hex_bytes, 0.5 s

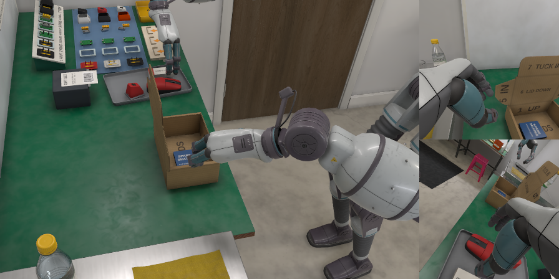R -85 822 1283, 1 100 -1, 26 -1 -97, 91, tips 22 2 153, 30 113 155, 6 114 155. L 44 711 726, -31 81 50, 93 14 35, 31, tips 21 -32 153, 29 -83 155, 6 -84 155. Base. Camera 1731, 4 68 74, 100 -6 0

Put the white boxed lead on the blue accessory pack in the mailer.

8554B18878008008003D1800800800800800800800800800800800800800800800BDD800800800800800800800800800800800800
